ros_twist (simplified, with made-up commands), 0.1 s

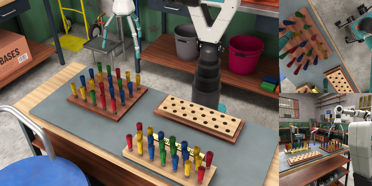R 418 -238 1056, 0 0 -100, -44 90 0, 175, tips 0 -96 200, 83 48 200, -83 48 200. Base. Camera 1303 336 1659, -66 -40 -63, -47 88 -6

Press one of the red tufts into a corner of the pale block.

twist: {linear: {x: 0.012, y: -0.014, z: -0.021}, angular: {x: 0.00, y: 0.00, z: 0.00}}
gripper: {position: 0.175}
thumb: {thumb_x: 0.000, thumb_y: 0.000, thumb_z: 0.000}
index: {index_x: 0.000, index_y: 0.000, index_z: 0.000}
middle: {middle_x: 0.000, middle_y: 0.000, middle_z: 0.000}
cmd_vel: {linear: {x: 0.000, y: 0.000}, angular: {z: 0.00}}
